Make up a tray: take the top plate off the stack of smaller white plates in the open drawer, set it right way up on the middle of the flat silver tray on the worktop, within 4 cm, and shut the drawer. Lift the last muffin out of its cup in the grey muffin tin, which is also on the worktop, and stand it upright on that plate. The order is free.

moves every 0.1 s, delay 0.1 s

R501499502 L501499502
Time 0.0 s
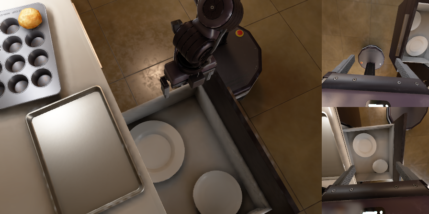C571 R513684330500600500591500542110e494611404 L619669352500600500409500458110e634603440

R500502502 L501502502
R500509501e501509497 L500509502e499510497
R500517501e501518497 L500517501e499519497
R501522501e500523497 L501523501e500523497
R501522501e499522497 L501523501e500522497
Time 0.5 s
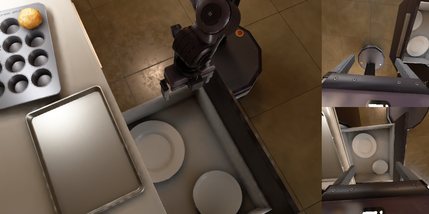C571 R513691330500600500591500542110e493618404 L620677352500600500409500458110e634610439

R501521502e500521498 L500522502e500521497
R500518502e502519499 L500518502e499521498
R500511502e505517499 L501512502e498521499
hold
hold
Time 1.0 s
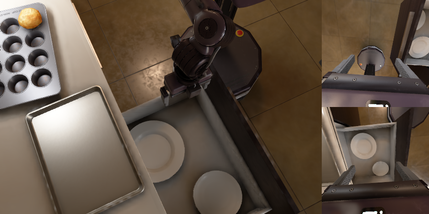C571 R513700330500600500591500542110e494627404 L620685352500600500409500458110e634619440

hold
L500500502
hold
R501503501499499500460
R501510499497498500460
R500519496495496500460
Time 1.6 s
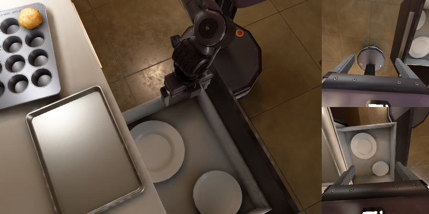C571 R513701329500600499590501543110e492628404 L620685352500600500409500458110e633619440

R500533492491493501500
R501544489488490501500
R502550487486488500460
R502551486485487500460e477527498
R503552486485488501460
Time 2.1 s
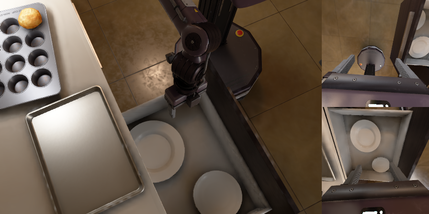C571 R513723323501598480581511557060e478641404 L619685352500600500409500458110e634619440

R504551487485488501469
R504550487486487501500
R504549487486487502500
R506545487487487503500
R509541488488486505500e497523482
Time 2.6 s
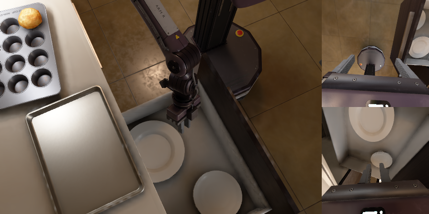C571 R516751315507589456566529570022e471656399 L619685352500600500409500458110e634619440

R512538488489485507500
R514536488489485507500
R515535488489485507500
R514535489490485507500
R515535489490485507500
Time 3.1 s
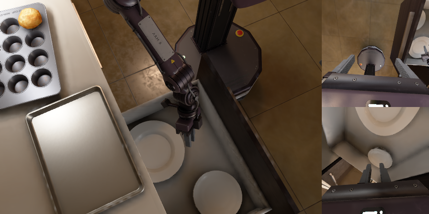C571 R523772308512580441540550577022e469674391 L620685352500600500409500458110e634619440

R515535489489485508500
R514535489489486508500
R515535489490486507500
R516536490490485507500
R515534489489484508500
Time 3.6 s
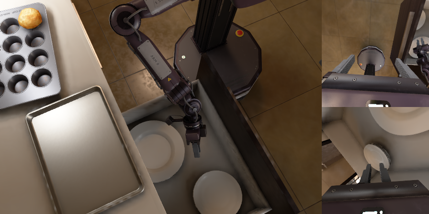C571 R532792301519570431512568573022e469704392 L619685352500600500409500458110e634619440

R514533487489485508500
R513531486490485507500
R511528486490485507500
R509523487491487506500
R506516491494491504500
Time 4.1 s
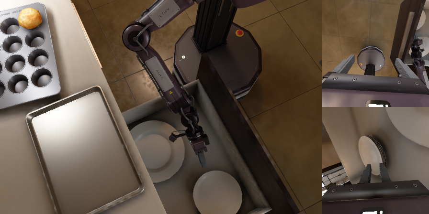C571 R539810294530560426483580558022e479724392 L620685352500600500409500458110e634619440

R503509495496494503500
R501504498
hold
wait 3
R500498501
R500497502
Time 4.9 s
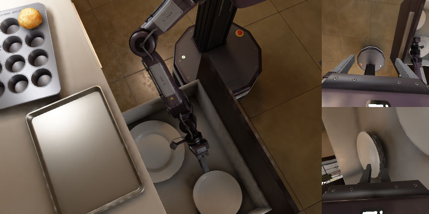C571 R540814291534558426476582552022e481727392 L619685352500600500409500458110e634619440

hold
hold
hold
R501502500
R502506498
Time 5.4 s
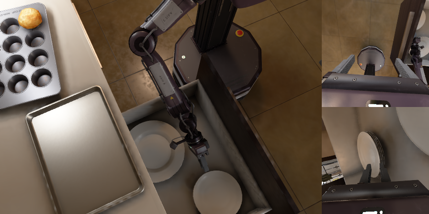C571 R540814291534558426476582552022e481727392 L619685352500600500409500458110e634619440

R504509497
R503510496
R503509496
R503505496
R503501496
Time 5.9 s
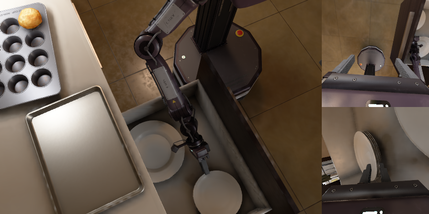C571 R542819289534558426476582552022e486732391 L619685352500600500409500458110e634619440

R502500496
R503499497
R502499498
hold
hold
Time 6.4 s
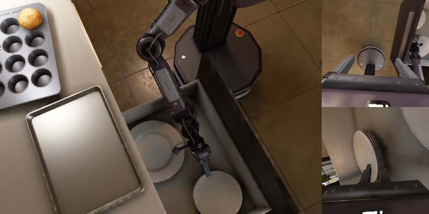C571 R543819287534558426476582553022e487733390 L619685352500600500409500458110e634619440

R500499500499500500478
hold
hold
hold
hold
hold
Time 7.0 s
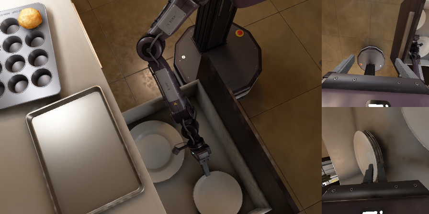C571 R543820287534557425476582552002e487733390 L619685352500600500409500458110e634619440

R500497500500500500500
hold
hold
hold
R499496503
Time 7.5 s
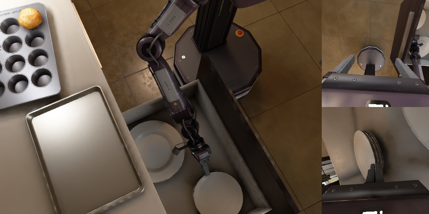C571 R543819287534558426476582552001e487733390 L619685352500600500409500458110e634619440

R498494506
R497493509
R496492512
R494495515
R494497515
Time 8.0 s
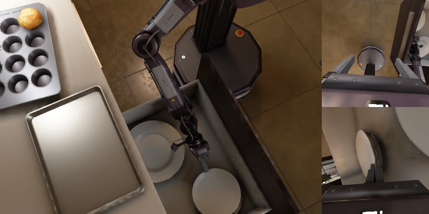C571 R540817292534558426476582552001e482729392 L619685352500600500409500458110e634619440

R495498513
R496499510500500500521
R498499506
hold
hold
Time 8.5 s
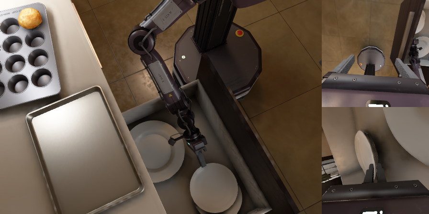C571 R538817296534558426476582552022e480727394 L620685352500600500409500458110e634619440

hold
hold
R501499500
R502502496
R504505492
R506507491
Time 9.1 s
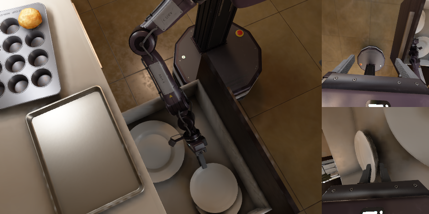C571 R539818294534558426476582552022e482729393 L619685352500600500409500458110e634619440

R505506491
R503503495
hold
hold
R499499501500500500478
hold
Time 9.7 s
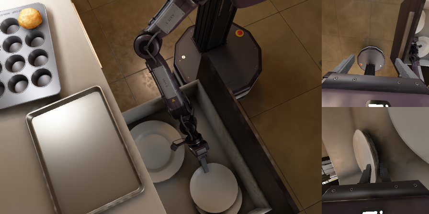C571 R541820291534558426476582552022e484731392 L619685352500600500409500458110e634619440

R500499501
hold
hold
hold
hold
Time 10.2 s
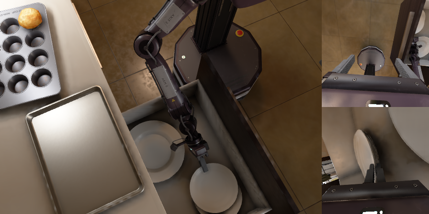C571 R541820291534557425476582552006e485732392 L620685352500600500409500458110e634619440

hold
R500496502500500500500
R499491503499500499500
R499482503497500498500
R498474504495500498500
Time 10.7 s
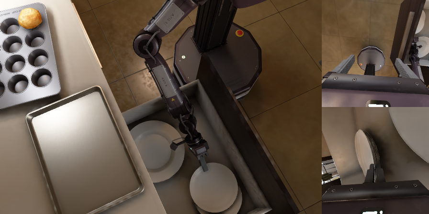C571 R540818292535555424477584550005e482730393 L619685352500600500409500458110e634619440

R498461502492501497500
R497454504492501497500
R496449504494501497500
R495446503495502498500
R494444502496502499500
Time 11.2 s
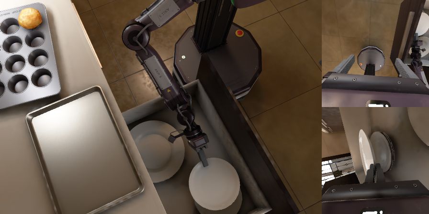C571 R538796294535547419481588543005e472714394 L619685352500600500409500458110e634619440

R493443502497502499500
R493442502498503499500
R494443503498503499500
R494442502498503499500
R493442502498503499500e508436497
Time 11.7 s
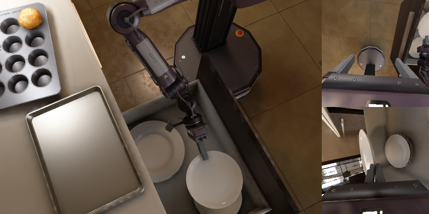C571 R535766296531544416484590542005e469680389 L619685352500600500409500458110e634619440

R493442502497502499500
R492442502497503499500
R491443502498503500500
R490444502498504500500
R484451503497506499500
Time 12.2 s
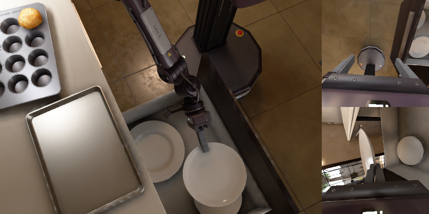C571 R530736297527543414487590541005e476648398 L619685352500600500409500458110e634619440

R477460505498508499500
R466471506499511500500e511476524
R457479507498514500500e504487524
R449488509499516500500e494500525
R444494511499517500500e488508525
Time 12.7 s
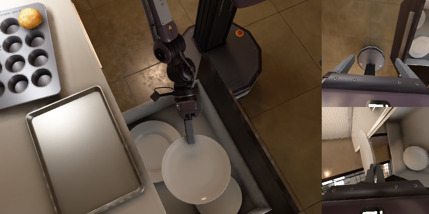C571 R513720300508542410496591542005e478637413 L620685352500600500409500458110e634619440

R442497512499518500500e493505519
R443497512500518500500e494505516
R443495511500519500500e493507515
R444495511499519500500
R444497512500518501500
